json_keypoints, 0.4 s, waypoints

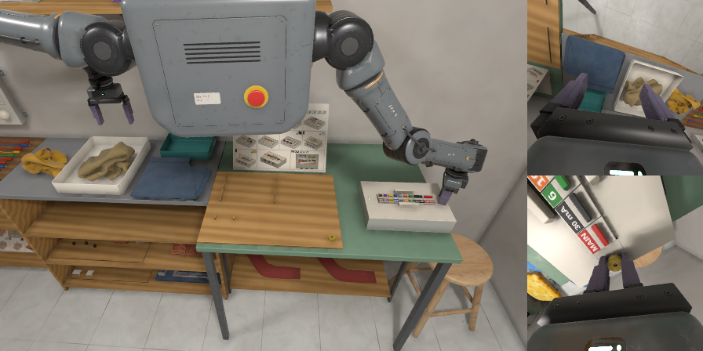R 174 -728 79, 1 0 -100, 89 -46 1, 24. L 310 436 378, 0 0 -100, 0 100 0, 94. Base. Camera -668 -64 926, 77 0 -64, -2 -100 -3
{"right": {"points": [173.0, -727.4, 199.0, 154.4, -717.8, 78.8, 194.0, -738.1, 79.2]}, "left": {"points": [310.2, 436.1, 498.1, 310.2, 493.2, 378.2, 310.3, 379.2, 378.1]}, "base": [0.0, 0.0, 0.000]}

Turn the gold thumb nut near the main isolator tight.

{"right": {"points": [172.6, -728.3, 199.4, 166.3, -722.2, 79.3, 180.9, -735.8, 79.5]}, "left": {"points": [309.9, 435.8, 497.7, 309.9, 492.8, 377.7, 309.9, 378.8, 377.7]}, "base": [0.1, 0.4, 0.000]}
